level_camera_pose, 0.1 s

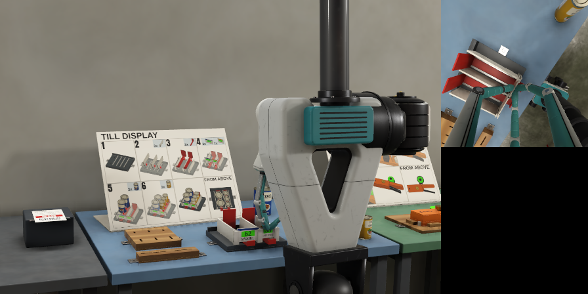R 133 419 1553, 0 100 1, 35 1 -94, 0, tips 0 -7 200, 4 3 199, -4 3 199. Base. Camera 1298, 0 14 99, 100 -2 0
R533605638500600501535501406000t500500500i500500500m500500500 B500500500

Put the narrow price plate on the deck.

R533606638500600501535501406017t501517494i483484491m517486491
